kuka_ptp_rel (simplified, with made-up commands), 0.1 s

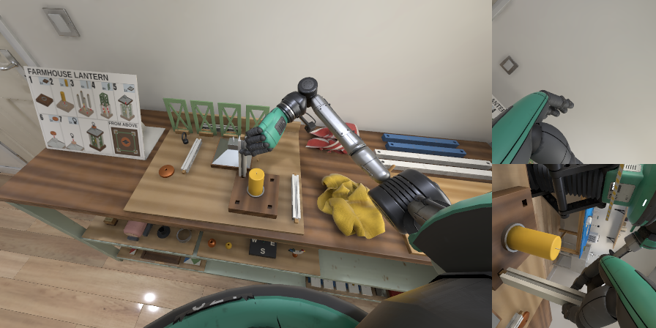R joints 36 30 -23 79 104 -101 -152, 470 -118 180, 32 78 -54, -93 36 -2, 7, tips 15 32 124, 15 62 125, 7 45 63, -10 43 55, -22 42 51. L joints 34 44 22 110 94 -66 66, 464 295 599, 22 -97 2, -97 -22 -8, 96, tips 15 12 123, 21 -106 124, 4 -106 125, -13 -107 122, -28 -104 102. Torso joints 364. Base. Head -15 49. Camera 87 -20 578, 62 -17 -77, -25 -97 1

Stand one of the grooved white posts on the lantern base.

R: PTP_REL {A1 -0.30, A2 0.04, A3 0.01, A4 0.09, A5 -0.07, A6 0.12, A7 -0.20}
R: GRIP(0.0)
